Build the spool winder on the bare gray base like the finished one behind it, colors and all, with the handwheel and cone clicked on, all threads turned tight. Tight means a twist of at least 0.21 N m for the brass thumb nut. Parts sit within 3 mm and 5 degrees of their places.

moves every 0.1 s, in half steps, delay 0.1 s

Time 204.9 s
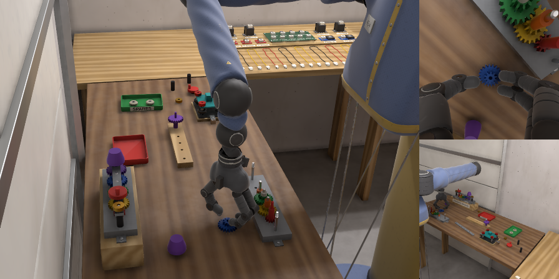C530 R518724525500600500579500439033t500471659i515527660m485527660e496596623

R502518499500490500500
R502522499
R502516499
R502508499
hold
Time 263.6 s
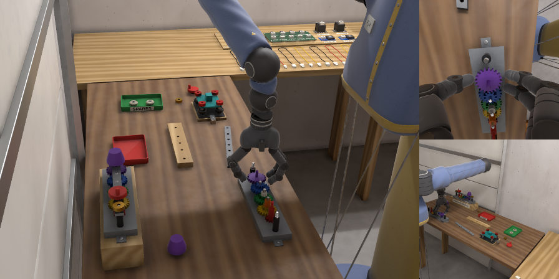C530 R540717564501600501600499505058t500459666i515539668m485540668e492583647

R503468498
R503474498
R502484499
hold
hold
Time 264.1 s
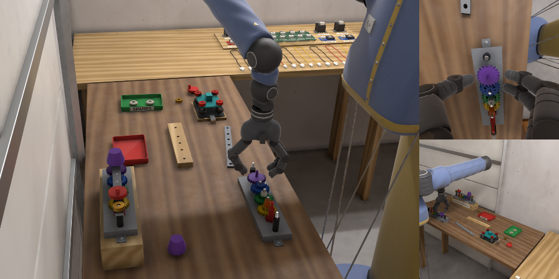C530 R541711564501600501600499505058t500459666i515539668m485540668e492579648

hold
hold
hold
R503500501
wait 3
R503482501t500506494i500492492m500491492e502482506
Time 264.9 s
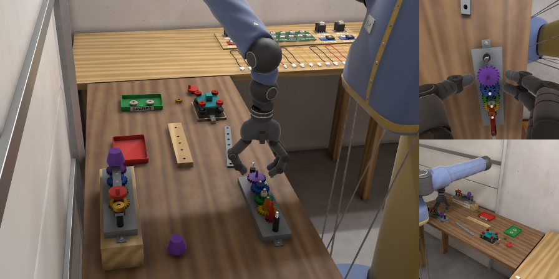C530 R540711564501600501600499505058t500459666i515539668m485540668e492579648

R499468510t500512492i500488492m500488492
R491472542t500511494i500489494m500489494
R481488577i500498498m500498498
R474506603500502500500i500497500m500497500
R470518615t500495504i500498499m500498499e500510631
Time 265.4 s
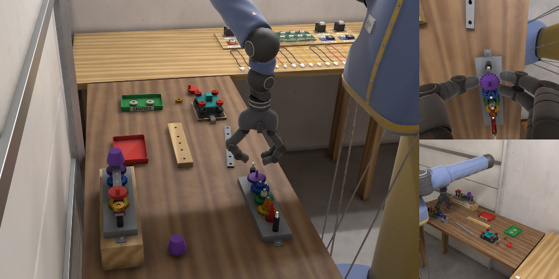C530 R538707573501600501600499505036t500470659i515528660m485528660e492574659

R469526618500502500500t500498503i500493498m500493498e508514633
R472528614t500499499i500499500m500499500e514516634
R472530614500502500500t500504497e522520636
R472530614e529518639
R473530608501502502500e534524628
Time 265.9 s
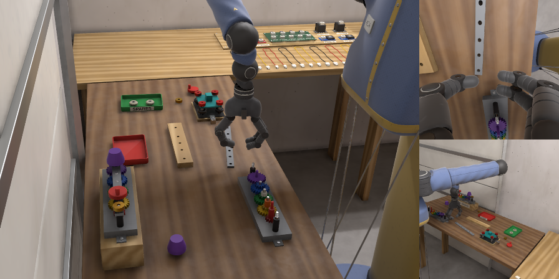C530 R529714605501600500600499503034t500469659i515525660m485525660e495578694

R475526597501502502500e537524615
R481528577t500501500e532518594
R488532555500502500500
R495530529
R499526510501500502500
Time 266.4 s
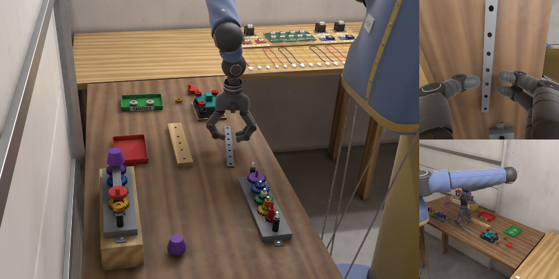C530 R523723629501600500600499502032t500472659i515526660m485526660e503584721

R500514500
hold
hold
hold
hold
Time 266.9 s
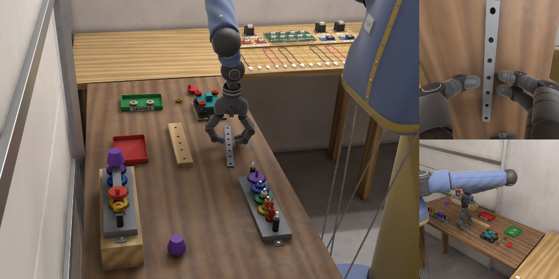C530 R522726631500600500600500502032t500472659i515526660m485526660e503587723

hold
R501510497
R501522497500498500500
R503524498
R502516499
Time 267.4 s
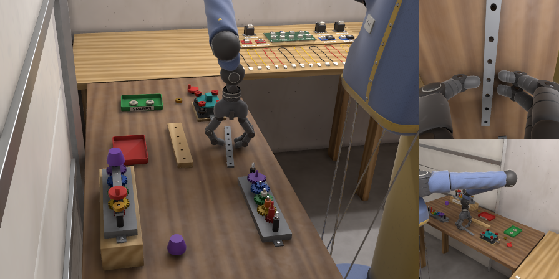C530 R522730631500600500600500503032t500472659i515526660m485526660e503589722

R502506499
hold
hold
Rt500505501i500496501m500496501
hold
Ri500496501m500496501
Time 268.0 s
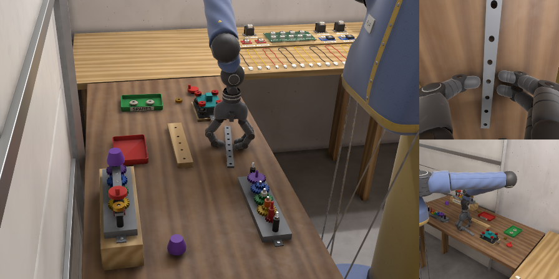C530 R522731631500600500600500503031t500473658i515526659m485526659e503590722

Rt500503500i500495500m500496500
Ri500495500m500495500
Rt500502500
Rt500503501i500496501m500496501
Rt500498501i500501501m500501501
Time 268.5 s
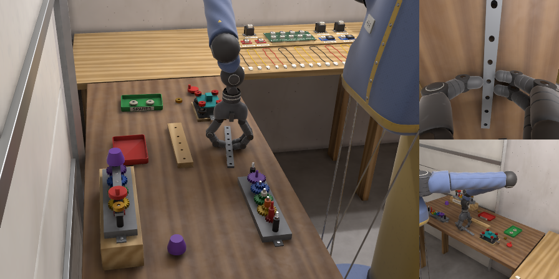C530 R522731631500600500600500503019t500478658i515519660m485519660e503590722

Rt500503498i500497499m500497499
Rt500508495i500493496m500494496
Rt500512494i500491496m500491496
Ri500491496
Ri500490497m500490497
Rt500511495
hold
Ri500490496
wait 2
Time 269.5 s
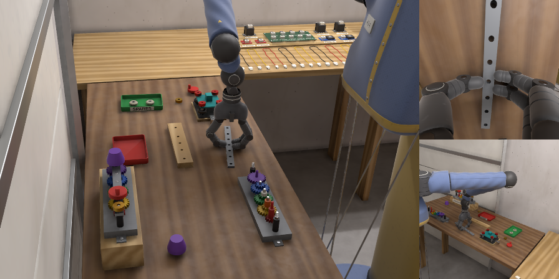C530 R522731631500600500600500503016t500479657i515517659m485517659e503590722

R502492499
R502480499e503482505
R504458495
R505436485
R514428460501498502500
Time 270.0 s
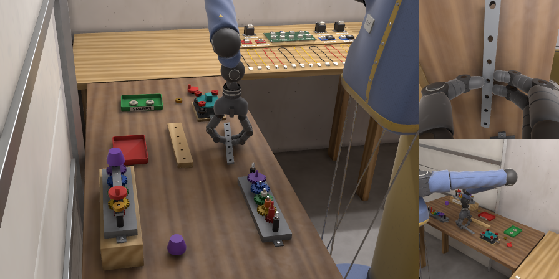C530 R522727631500600500600500503015t500479658i515517659m485517659e503586722

R519430430501496504500e478454433
R525442410501494504500e470458407
R525450403501494504500e472464394
R528458400501494504500e474472390
R530466399499494506500e479478387
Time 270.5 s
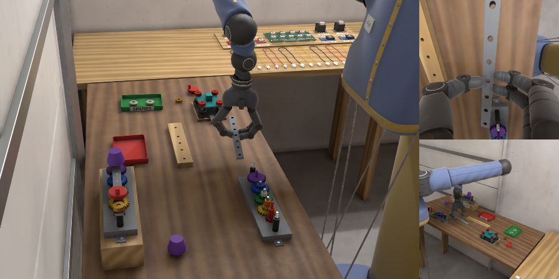C530 R527709610496600500600504507015t500479658i515517659m485517659e497574702

R532478395499494506500e482488378
R531486394499494506500e487496375
R530490392499494506500e491500380
R530492392499494506500e498502380
R530494392499494506500e503502384
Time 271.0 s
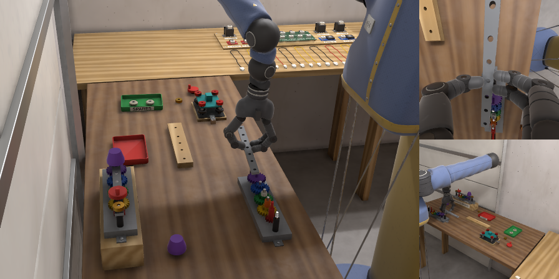C530 R534705584491600499599509512015t500479658i515517659m485517659e493570667

R530496392499494506500e510502384
R528494393497492507500
R529494398497494507500
R526498411499496506500
R522506431499496506500
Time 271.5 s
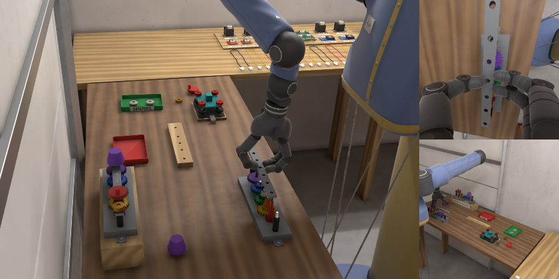C530 R542704553486599498597514518015t500479658i515517659m485517659e496570634

R513516458
R505520482498498501500
R502514496
hold
hold
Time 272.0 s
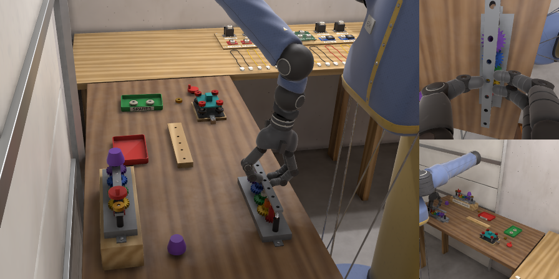C530 R544708545484599497597516520015t500479658i515517659m485517659e498574622

hold
hold
R502500499
hold
R502502499e498502504
R502504499e498502504
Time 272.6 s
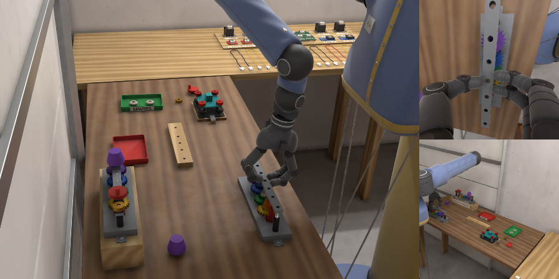C530 R544708545484599497597516520015t500479658i515517659m485517659e498574623

R503504498e498502504
R503504498
R503504498
R503504498
R502504499
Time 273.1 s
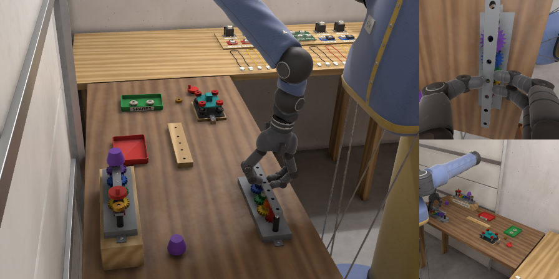C530 R545710545484599497597516520015t500479658i515517659m485517659e498575622

R502504499
R502504499
hold
hold
hold
R504504499
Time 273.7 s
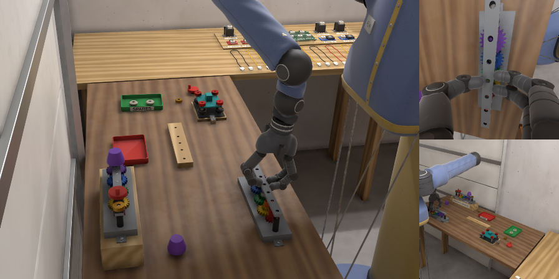C530 R544711545484599497597516520015t500479658i515517659m485517659e498576622

R503510498
R502512499
R502510499
R503508498
R503508498
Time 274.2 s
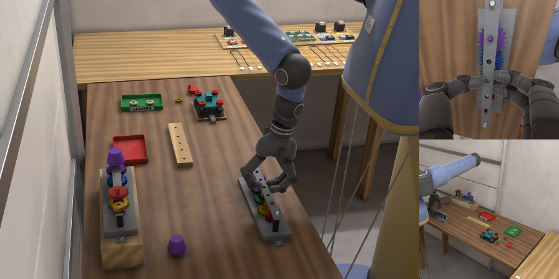C530 R544714545484599497597516520015t500479658i515517659m485517659e498578621

hold
Rt500512493i500492497
hold
hold
Rt500506497i500496498m500496498
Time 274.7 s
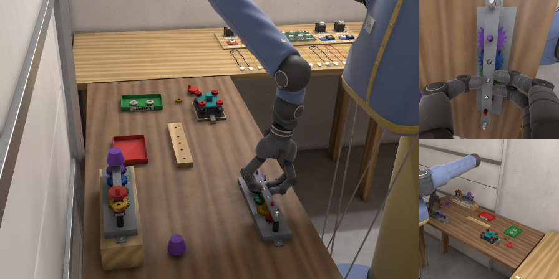C530 R545715545484599497597516520015t500479658i515517660m485517660e498579621

Rt500499500i500499500m500499500
Rt500498500i500501500m500501500
Rt500497500i500503500m500503500
Rt500496500i500505500m500505500
Rt500493500i500508500m500508500
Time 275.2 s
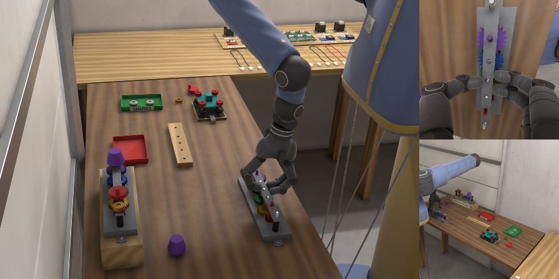C530 R545715545484599497597516520019t500477659i515518660m485518660e498579621

Rt500495500i500507500m500507500
hold
Ri500503500
hold
Rt500501500
hold
R502490499
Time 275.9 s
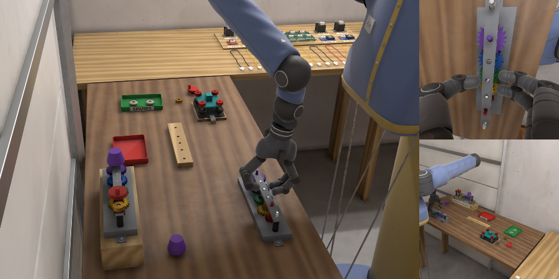C530 R545715545484599497597516520033t500471659i515526660m485526660e498579621

R502476499
R503458498
R504444499500502500500
R503444498e501458516
R502458499500500500500e502468513
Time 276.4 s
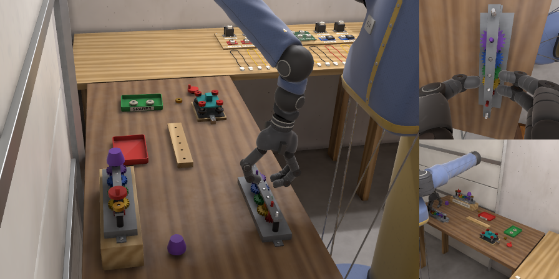C530 R545707545484599497597516519032t500472658i515527660m485526660e498573623

R502474499e499480513
hold
hold
hold
hold
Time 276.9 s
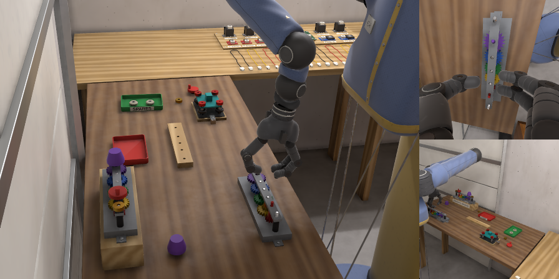C530 R545701545484599496597516519032t500472658i515527660m485526660e499568624

Rt500499501i500500501m500501501
Rt500492507i500507507m500508507
Rt500476517i500527518m500528518
Rt500452519i500549519m500550519
Rt500451512i500554510m500554510
Rt500464502
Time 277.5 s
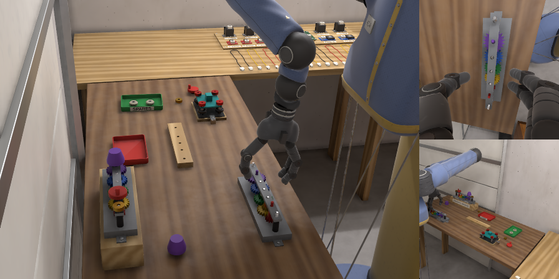C530 R545701545484599496597516519103t500438679i515563680m485563680e499568624

Rt500479497i500518497m500518497
hold
hold
R491490501500508500500t500504500i500496500m500496500
R476484506500520500500t500512500i500488500m500488500e503466515
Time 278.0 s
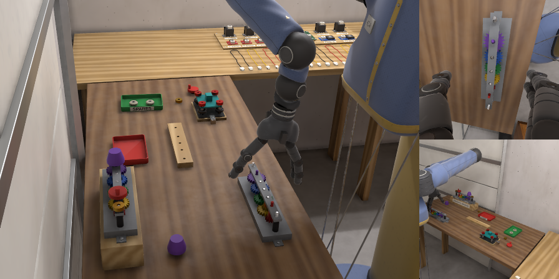C530 R545701545484599496597516519152t500408677i515590678m485590678e499568624

R447484518501540497500t500512500m500488500e504450528
R420486528501560497500t500510499i500490499m500489499e493472552
R400490537499574496500t500507500i500489500m500489500e482502574
R391490538498582497500t500506500i500489500m500488500e479514581
R388490540498584497500t500506500i500488500m500488500e483514576
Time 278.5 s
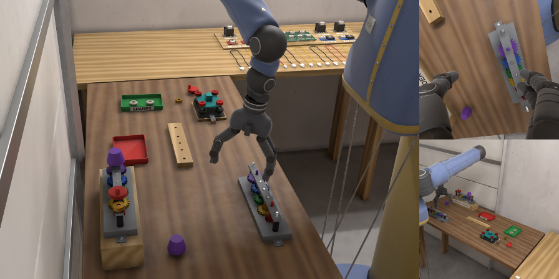C530 R524698553488599504594513468125t500424677i515572678m485572678e498561635

R390490541498582497500t500507500i500489500m500488500e494486561
R392488539497582499500t500507500i500489500m500488500e497482554
R391486538497582499500t500508500i500488500m500488500e493504559
R392490539497582499500t500508500i500488500m500488500e489522564
R389490542497582499500t500509500i500488500m500488500e489532560
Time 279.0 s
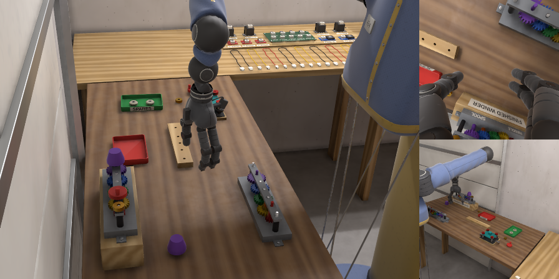C530 R494695564496600508544509410097t500435677i515555678m485553678e495561653

R389490542496582501500t500509500i500488500m500488500e491530556
R390490541497582502500t500510500i500488500m500488500
R393490541497582502500t500510500i500488500m500488500e496520534
R395496537495582503500t500510500i500488500m500488500e499504524
R403522535496582505500t500511500i500489500m500490500e495528518
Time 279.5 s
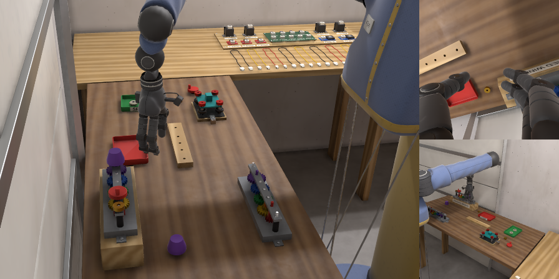C530 R463694575503600505467505406065t500449677i515537678m485536678e493567667

R417554530496582505500t500512500i500495500m500495500e489562517
R430580524497578507500t500512500i500495500m500497500
R442586521497574507500t500513499m500498500
R458578516499562506500t500503499i500496499m500496499
R470564512499546506500t500511496i500490497m500490497
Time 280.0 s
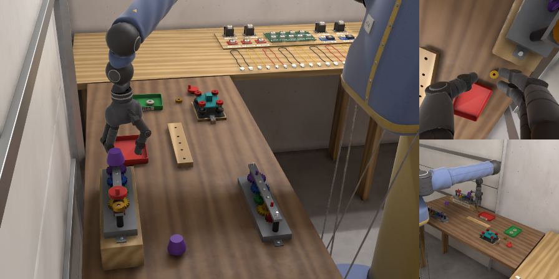C530 R442711583502600500412502452039t500467677i515528678m485528678e491582671

R486546504499524506500t500502500i500498500m500499500e498544497
R497534499499508503500t500512497i500493498m500493498e497524492
R502516496t500499502i500505502m500505502e499518491
Rt500499501i500505501e499512496
Rt500496502
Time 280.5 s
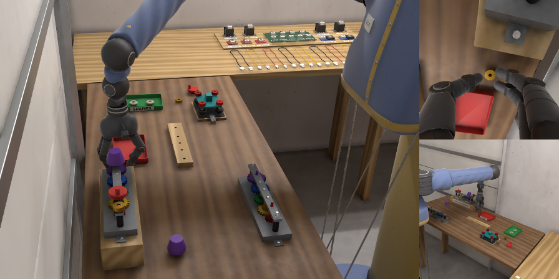C530 R438721584500600500405500467027t500474675i515523677m485523677e490592670

hold
hold
hold
R502512499
R500524500
R501524502
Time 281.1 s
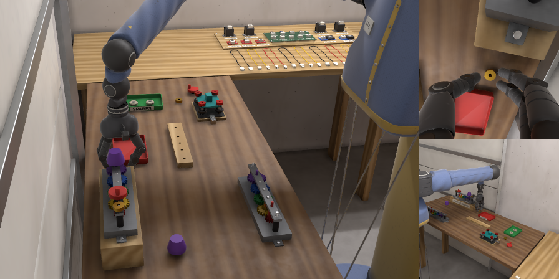C530 R438722584500600500406500467034t500471677i515528678m485527678e490593670

R500516500
R502506499
hold
Rm500501500
hold
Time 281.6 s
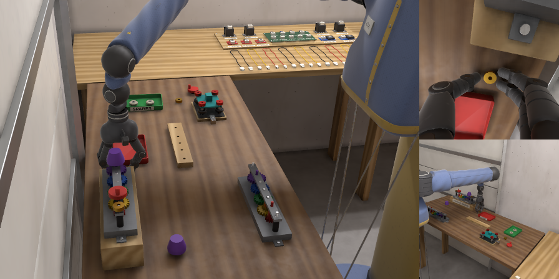C530 R438726585500600500406500467034t500471676i515527678m485527678e490595670

Rt500504500i500496500m500496500
Rt500505500
Ri500495500m500495500
Rt500505500i500495500m500495500
Rt500505500i500496500m500495500
Rt500505500i500496500m500495500
Rt500505500i500495500m500495500
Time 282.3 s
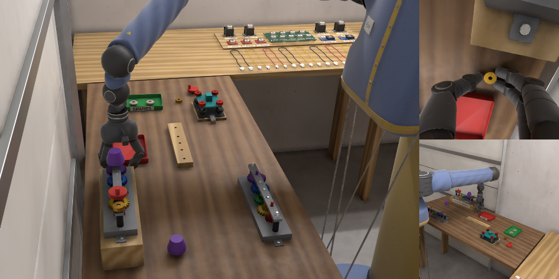C530 R438726585501600500406501467023t500475677i515521678m485521678e490595670

Rt500506500m500495500
Rt500502499i500499500m500499500
Rt500506497i500497498m500497498
Rt500511495i500494497m500494497
Rt500513495i500492497m500492497
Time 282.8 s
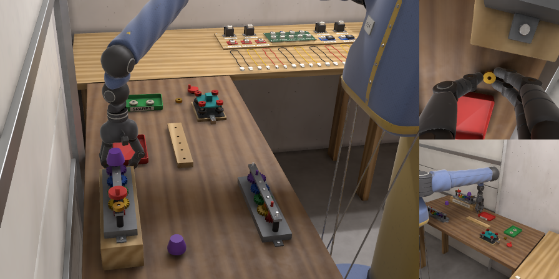C530 R438726585501600500406501467020t500476677i515519678m485518678e490595670

Rt500512496
hold
hold
hold
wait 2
R503492498
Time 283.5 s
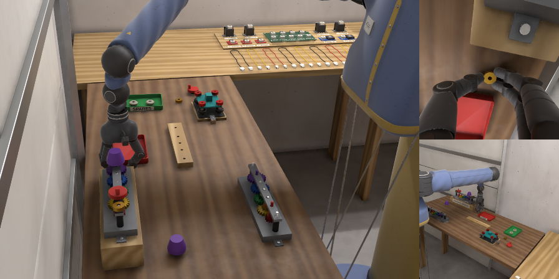C530 R438726585500600500406500467017t500479676i515519677m485517678e490595670

R503478498
R505456497e499476503
R509440496500496500500e501462502
R517434489500472500500
R526440485500448500500
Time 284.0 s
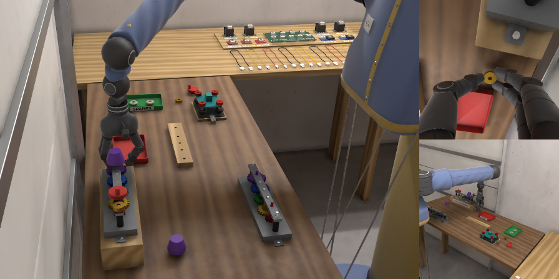C530 R439718584500600500406500466017t500479676i515519678m485518678e491589671

R530440480500430500500
R535448480502422499500e505444482
R539450475502418499500e506444477
R540452474500418500500e507446478
R548464471500418500500e507454478
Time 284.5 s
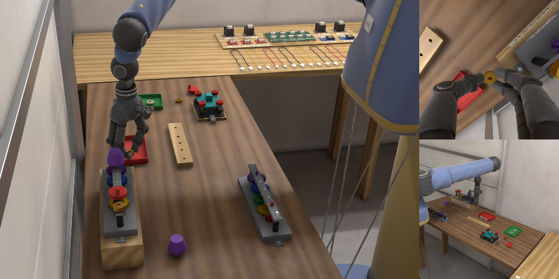C530 R447704579500600500445500416017t500479676i515519678m485518678e492574670

R551474469500418500500e507460474
R555486467501418497500e506468470
R555492467501418497500e507472467
R555496464500418500500e508472464
R556496466500418500500e508474464
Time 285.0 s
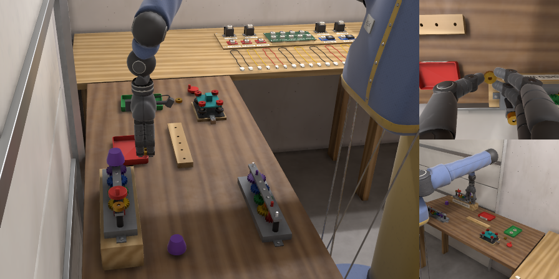C530 R460698571500600500520499402017t500479676i515519678m485518678e494562663

R556496466500418500500e508474461
R556498466499418498500e510472457
R556498466501418497500t500509497i500491497m500491497e511474455
R556498466502418499500e511478455
R556498466500418500500e513476454
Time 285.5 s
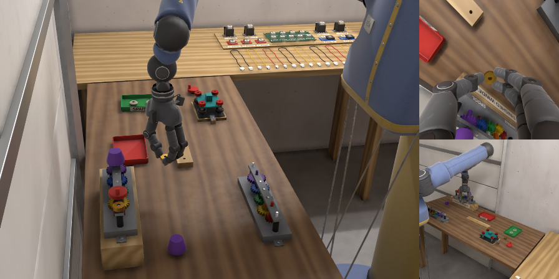C530 R475698562501600500583499444017t500479676i515519678m485517678e498553653

R555498464500418500500e512480456
R556498466500418500500e504502469
R558500464501418497500e504504469
R556498466501418497500e512488456
R555498464500418500500e520476446
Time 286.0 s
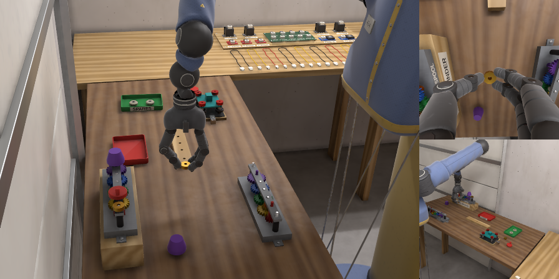C530 R490699553501600501598499519017t500478676i515519678m485517678e500548642

R558496464500418500500e523472444
R558498464500418500500e525474443
R556498466500418500500e526476445
R555498467502418499500e524484449
R555498467502418499500e509504463
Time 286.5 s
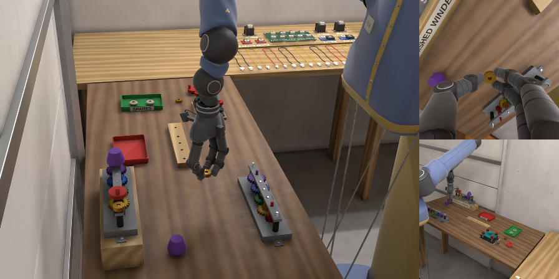C530 R505699544500600501556499583017t500478676i515519678m485517678e507540627

R556498466499418498500e511504462
R556500466499418498500e514500460
R556498466500418500500e510510465
R558498464500418500500e505518468
R556500466500418500500e504520469
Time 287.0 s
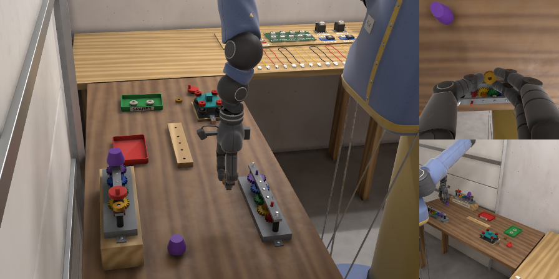C530 R520699535499600501482499598017t500478676i515519678m485517678e512539616

R555500467500418500500e505518468
R556498466500418500500e507520467
R556498466500418500500e507520467
R556500466500418500500e505522471
R557500467500418500500e505524471
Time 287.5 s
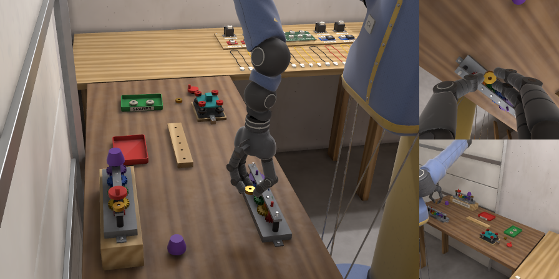C530 R534699526498600500418498557017t500478676i515519678m485517678e514542607

R557500467500418500500e505526471
R553502468500420500500e517512460
R550510470500428500500e525500455
R533518481500456500500e517504467
R516522492e504520481
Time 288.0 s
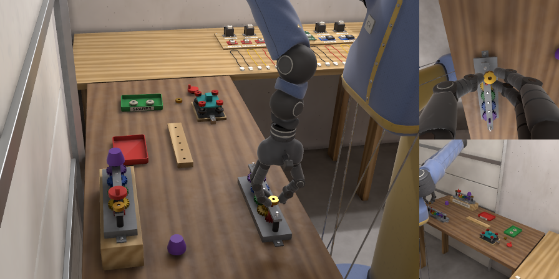C530 R549701517498600499401498486017t500478676i515519678m485517678e518545597

R504514499t500508498i500492497m500493497e497518495
Rt500506499i500494498m500494498e497508499
Rt500506498
Rt500507498m500495498
hold
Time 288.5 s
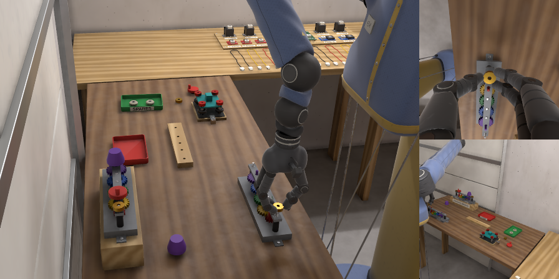C530 R550704516498600499402498480018t500478677i515518677m485517677e519547594

hold
hold
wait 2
R501498502
hold
hold
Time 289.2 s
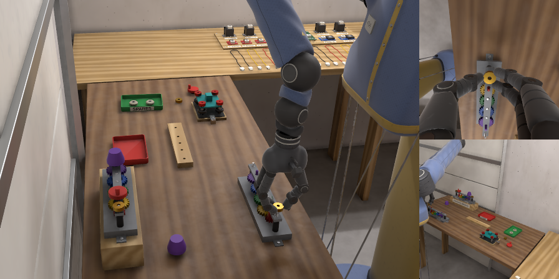C530 R551704516498600499402498480018t500478677i515518677m485517677e519547594

R503498501501498502500
hold
R502496499500500500500
R498498501499500496500
R498500504500500493500
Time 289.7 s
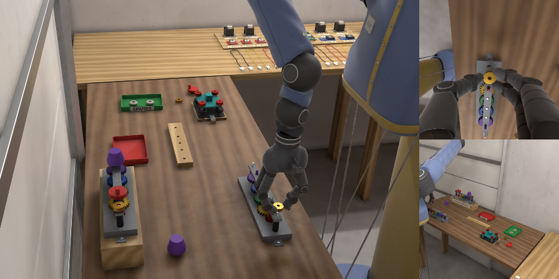C530 R550704516498600499402498480018t500478677i515518677m485517677e519547594

R499502503
R500504500
hold
R504502499
R503504501
